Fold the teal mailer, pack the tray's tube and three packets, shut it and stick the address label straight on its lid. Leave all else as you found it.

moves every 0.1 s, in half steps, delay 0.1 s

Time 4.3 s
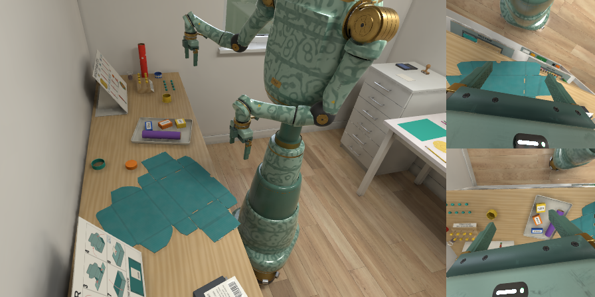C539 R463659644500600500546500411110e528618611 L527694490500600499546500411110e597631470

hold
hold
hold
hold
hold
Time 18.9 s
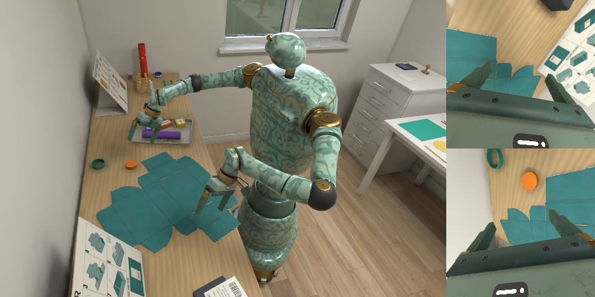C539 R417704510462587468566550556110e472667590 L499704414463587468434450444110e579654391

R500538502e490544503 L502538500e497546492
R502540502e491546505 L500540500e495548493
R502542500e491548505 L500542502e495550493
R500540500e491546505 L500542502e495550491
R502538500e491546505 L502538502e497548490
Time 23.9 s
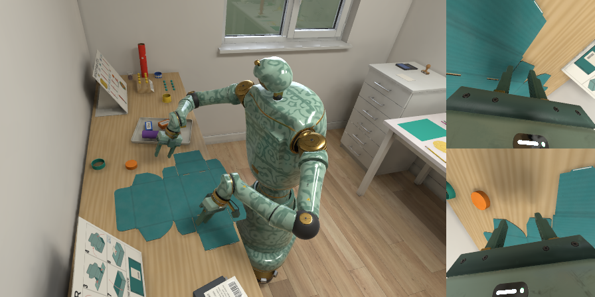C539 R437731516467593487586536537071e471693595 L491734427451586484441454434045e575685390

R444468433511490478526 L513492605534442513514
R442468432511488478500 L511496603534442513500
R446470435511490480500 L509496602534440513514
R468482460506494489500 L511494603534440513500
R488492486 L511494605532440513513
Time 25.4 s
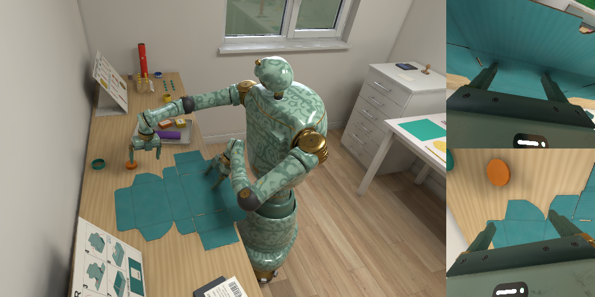C539 R422722499487599495586514548110e464683563 L497742489447583481533500406091e535702428

hold
hold
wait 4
R496500499
hold
hold
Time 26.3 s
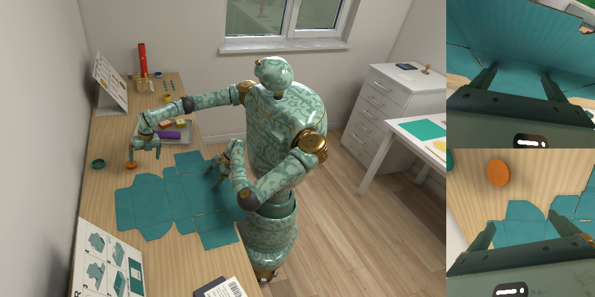C539 R422723499487599495586514548110e464683563 L497742489447583481533500406091e535702428

R498500500
hold
R498506500
R493534497503500493500
R487562496504500487500
R483578492504500485500
R483578492504502487500
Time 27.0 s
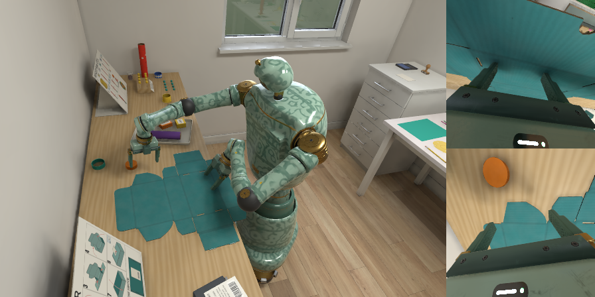C539 R421729498492600497587509549110e464685559 L497742489447583481533500406091e535702428

R487570494504502489500
R493558497503500493500
R498538498502500498500
R500524498
R498512498500500500500
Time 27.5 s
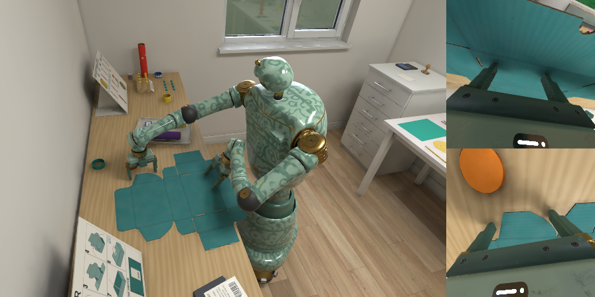C539 R418745497500600500588500548110e468689550 L497742489447583481533500406091e535702428

hold
hold
R510506499
R520504497
R518504497
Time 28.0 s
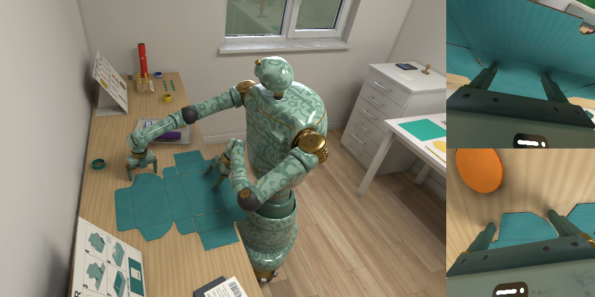C539 R419746497500600500588500548109e468689549 L497742489447583481533500406091e535702428

R512504498498502498500
R511496494489506496500
R513486492480512491500
R517472489474522488500
R520466485472530486500
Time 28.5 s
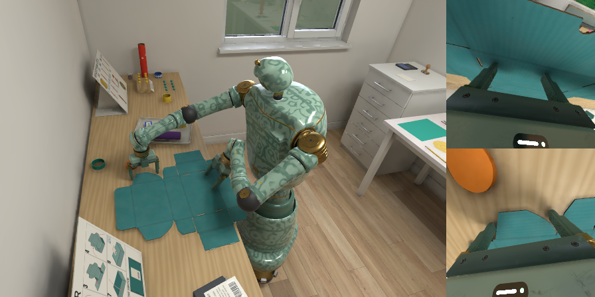C539 R421745497501600494590502543110e467691554 L497742489447583482533500406091e535702428

R522462483472536488500
R524460482472538490500
R526458484473538492500
R528456486473536492500
R531450491475528494500
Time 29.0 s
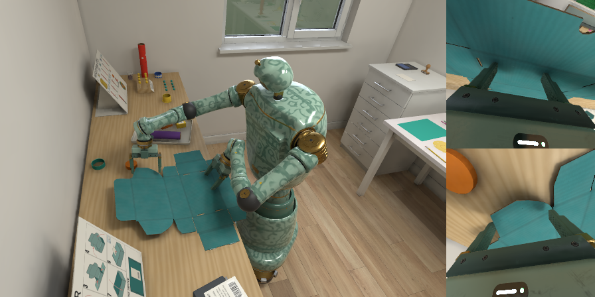C539 R424735493501595468599503511110e466693567 L497742489448583482533500406091e535702428

R538444498477518493500
R546442507479508495500
R550442511479504495500
R553444515481502497500
R555446516483500496500
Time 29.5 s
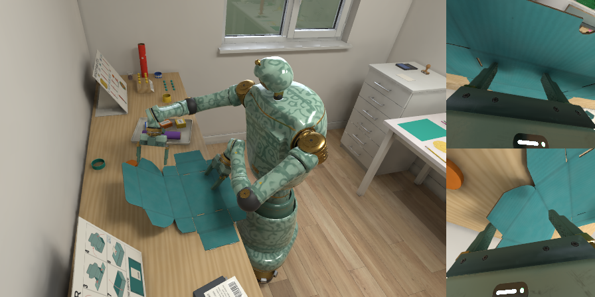C539 R433720493496586450600502494110e468694581 L497742489447583482533500406091e535702428

R557452518483498496500
R559456520484498498500
R562462521488498498500
R564468523493496495500
R566474525497494494500
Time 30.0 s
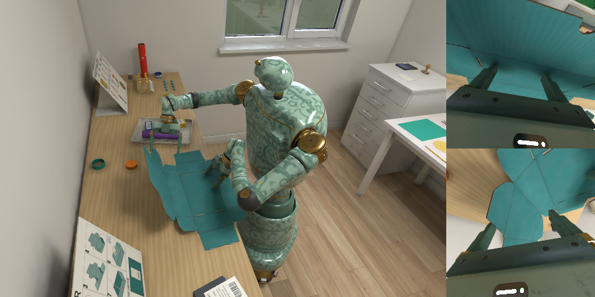C539 R448707498496578438600501494110e471693595 L497742489447583482533500406091e535702428

R558478524499494492494
R516496514510488488500
R468514501522484485494
R444524492530482482500
R444528492532482481490
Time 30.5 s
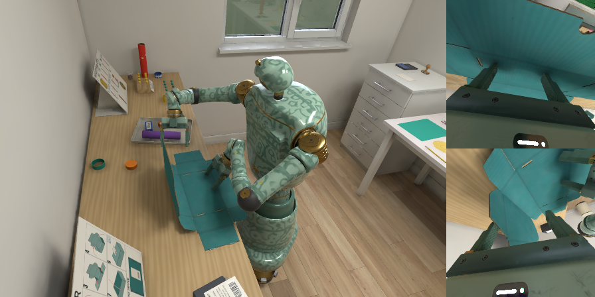C539 R455704502507581442600493502099e470688597 L497742489447583482533500406091e535702428

R448532489534486483500
R449538485536490485488
R451544483538494484500
R455546484538494486483
R462552489541492488500
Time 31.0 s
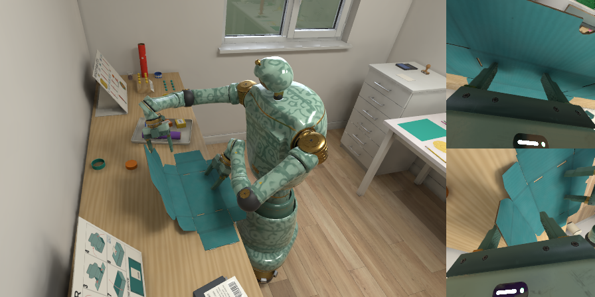C539 R442713500527592470596474509077e463680575 L497742489447583482533500406091e535702428

R471552494537492493500
R484534498524496497500
R492514501510498501500
hold
hold
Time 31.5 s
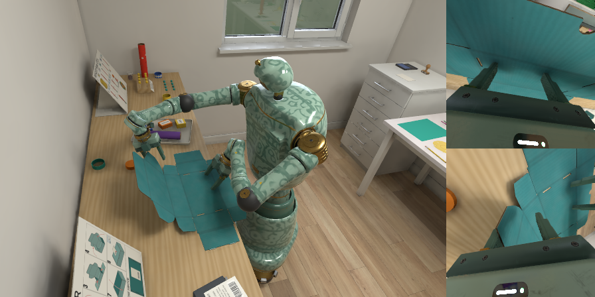C539 R436722498535594495594466506060e463676556 L497742489447583482533500406091e535702428

hold
hold
R494500501498500500478
R490498501496500501460
R490498501496498503473
R490498501496498503480
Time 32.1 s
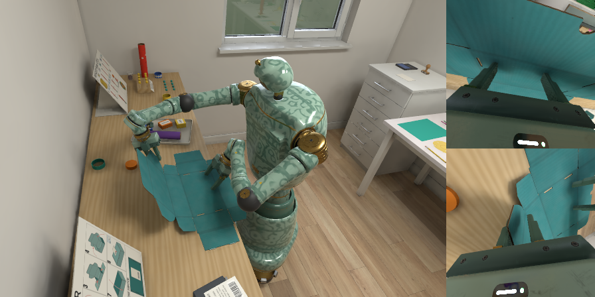C539 R435721499534594493594467507020e463676557 L497742489447583482533500406091e535702428

hold
hold
hold
R494496503499500504500
R511478508492490503500
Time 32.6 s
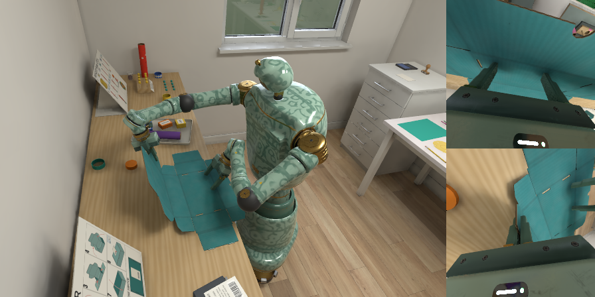C539 R435721499535593492594466509003e463676556 L497742489447583481533500406091e535702428

R531460516486482504500
R549454519484484514500
R564458521485492522500
R572464524485498524500e503512587
R578474525487498522500
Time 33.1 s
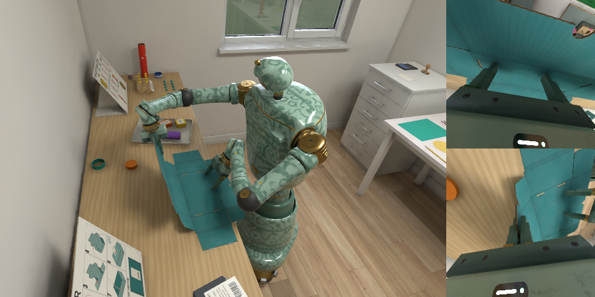C539 R443712502522597487596481520002e462676572 L497742489447583482532500405091e535702428

R580484525489498520500
R580494525490498516500
R580506525492498513500
R578518525492498511500
R576530521492496511500
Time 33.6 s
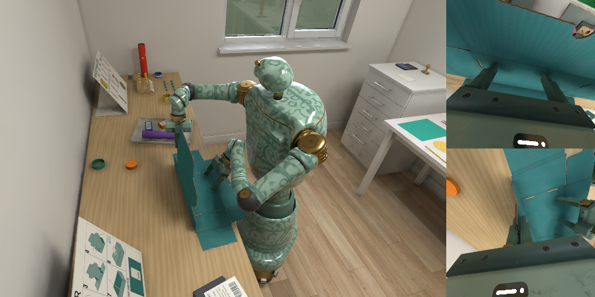C539 R462708509497598479598507520002e464677588 L497742489447583482532500405091e535703428

R568538520492496511500e516532528
R557540516493498509500e515536520
R542538510495498505500e512530514
R527526504498498498500
R512514500
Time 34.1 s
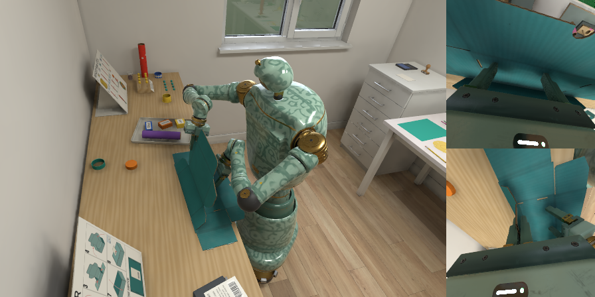C539 R476715513481594472595525519003e467683595 L497742489447583482532500405091e535702428

R487492492
R463472483
R442464476501498490500
R433472473503500490500
R433484473505500477500
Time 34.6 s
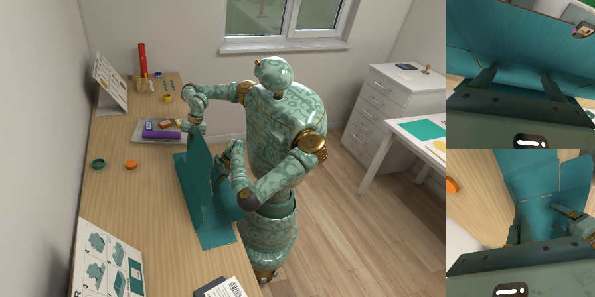C539 R470710511484595473595522521002e466680593 L497742489447583482532500405091e535703428

R438494477509500464500
R442500478512498458500
R448504479512500458500
R468504487508500471500
hold
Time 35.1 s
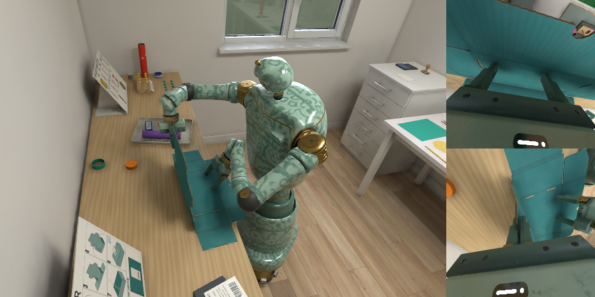C539 R455708506513598483597491522002e463675582 L497742489447583482532500405091e535703428

hold
hold
R500504498498500498533
hold
hold
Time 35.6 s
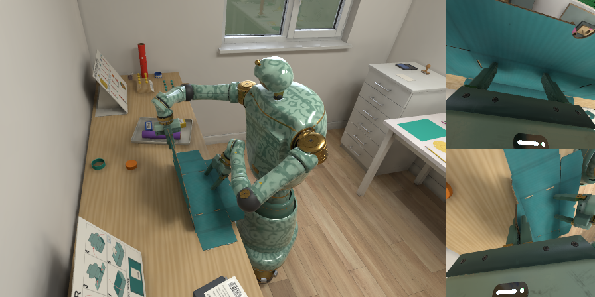C539 R453708506517597484597487522004e462675581 L497742489447583482532500405091e535703428

hold
R499500506
R501498548503500504500e508504543
R511498589503498510500 L501514496
R552506581507494521500 L502490488503498492500
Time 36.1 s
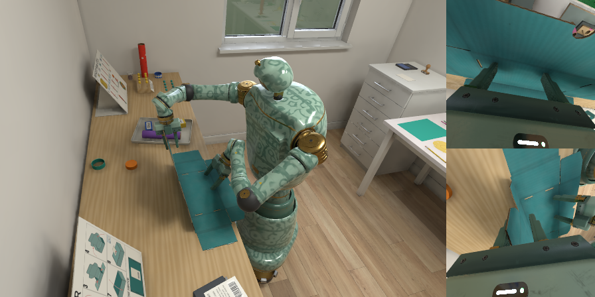C539 R454708509517597484597487522035e463675584 L497742489447583482532500405091e535702428

R595516545513490532506 L502466473504498487495
R619524509513488536500 L498458448508494483500
R620532491511490533520 L494470430511490476500
R610546466508492525500e480506418 L490482421512488472497
R600556441504496516518e481520384 L488484419512488472494
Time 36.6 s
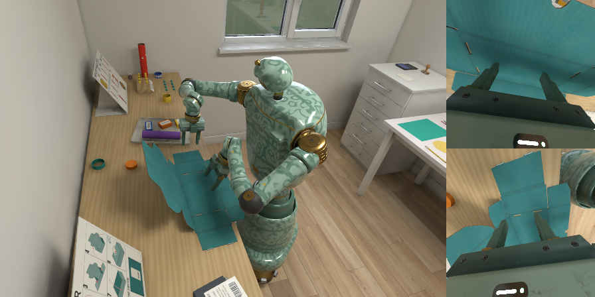C539 R476712519491599493595510529057e465673592 L497736480459590484536500407086e537696420

R592560424501498510500e489530368 L490484419512488472500
R582556423499498506500 L491484425512490474500
R551538450 L493490453508494483500
R521516481498500500500
R504502499
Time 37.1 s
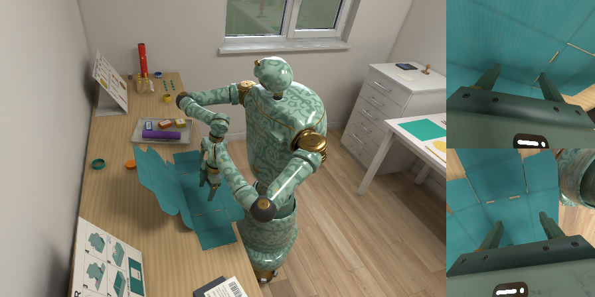C539 R497726503481598494593519531075e463679563 L494732461481598491544501410080e545690408

hold
B499501499
L502500500 B493505494
B483512483
B472521472
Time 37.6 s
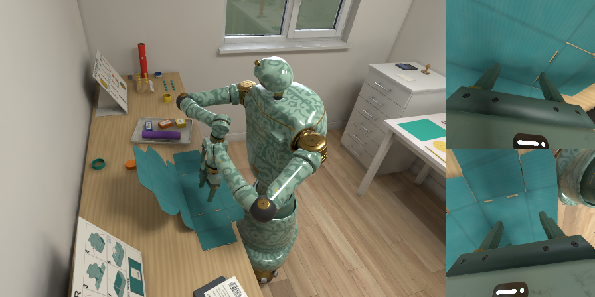C539 R498726503482598494593519530075e464679563 L494733462481598491544500410080e545690408

B465526464
B463527463
B467524468
B477517477
B489508489
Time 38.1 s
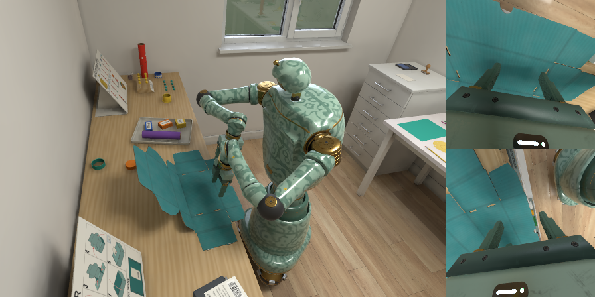C539 R516726510481598496596519519075e489679574 L508732469480598493533500406080e552690410

hold
hold
hold
hold
hold
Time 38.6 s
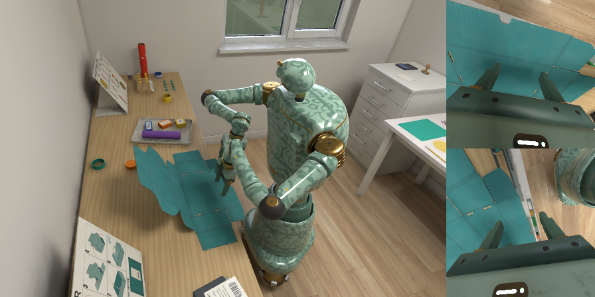C539 R519726511481598496597519518075e493679575 L510733470480598494531500405080e553690410

hold
R494518489497496508500 L468510490
R489536479496490517500 L437518481
R484546474495488521500 L420524475
R482544474495488523500 L418524476
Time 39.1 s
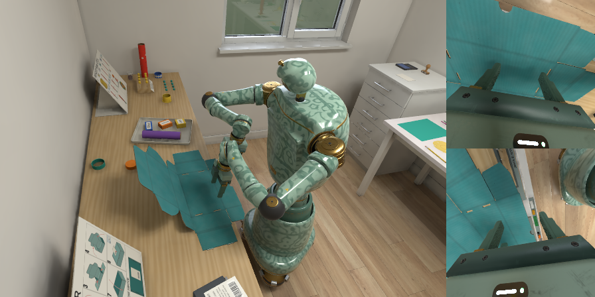C539 R518730509476597494595525521075e494683574 L504734468480598494531500405080e553692412

R484544474493488523500 L420524475e487522532
R482544476495488519500e522562499 L424522477e487520534
R481540483496492513500 L447528483
R482534488 L471530492
R483532492 L490526497
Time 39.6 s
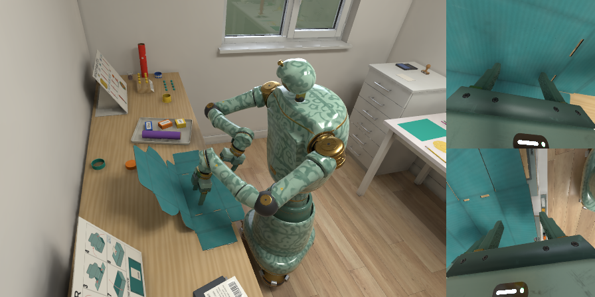C539 R513741503461591488587541528075e499696572 L484741462481598494531500405080e549697420

R483528494 L498520500
R485518496 L500518498
R485504496
R487486496
R492468497
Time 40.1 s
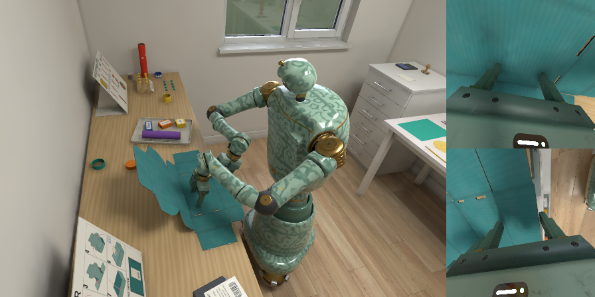C539 R509747502460591487586542528075e501701574 L483743462480598494531500405080e550698421

R487450496500500498500
R479440493501500496500
R468438489504500489500
R459442484506502483500 L502518500
R449452481507502479500e489468494
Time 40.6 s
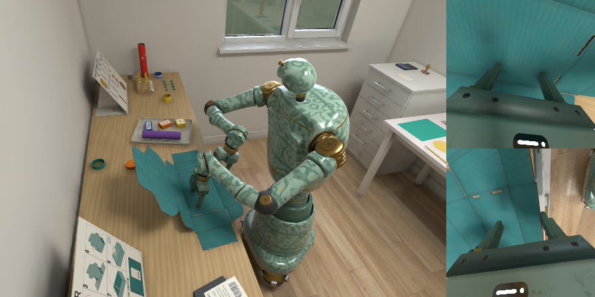C539 R505736501464593488588538529076e497692573 L483743462480598493532500405079e549698421

R440466478507500477500
R434482477507500477500
R432496478507502479500
R432508480504502487500
R434520479501500494500
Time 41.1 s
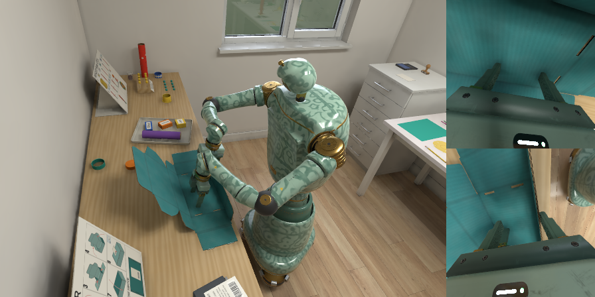C539 R491729496484599495594517531075e495686569 L483743462480598493532500405079e549698421

R445526484
R458528488500500502500
R475518494
R494504499
R524482509
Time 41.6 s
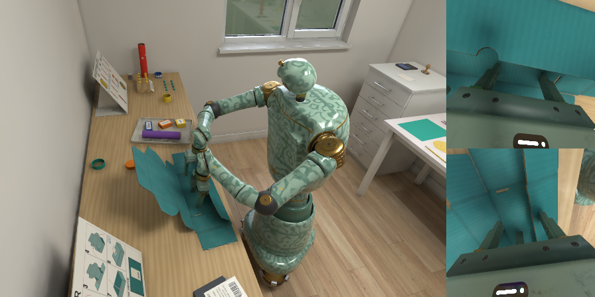C539 R480734492488599496594513531076e496690565 L483743462479598493532500405079e549698421

R552462521
R571454528e490466528
R572456536500500500483e490464530
R560462550502500498500e492464542
R548470566501500496460e494466555
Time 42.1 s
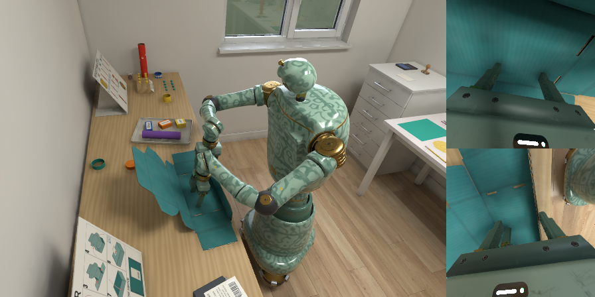C539 R493725497486599495594514531075e494683570 L483743462480598493532500405079e549698421

R540488579503500493460e500482569
R539506587503500493460e509498575
R539516589503500493460
R538516583503500493465
R524512555503500493500
